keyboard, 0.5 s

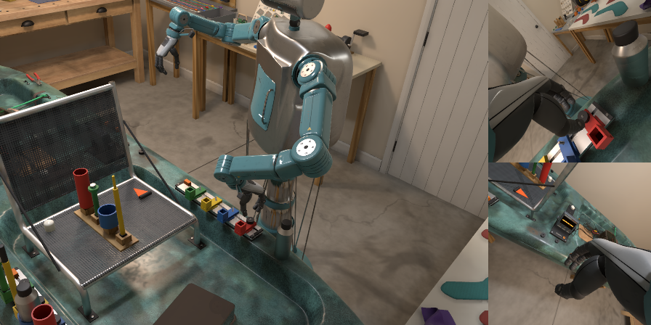R -268 782 1872, 20 97 13, -82 24 -52, 42, tips 15 18 125, 23 75 125, 7 75 126. L 88 993 1200, -1 100 -1, -80 -2 -60, 36, tips 19 -21 124, 23 -73 125, 6 -71 125. Base. Camera 1066, 4 55 83, 100 -6 0

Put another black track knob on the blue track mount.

R> a31 f58 s69 k1 e20 j4 x1 L> a10 r40 s22 k2 q19 j2 z4 thumb -1 -1 -1
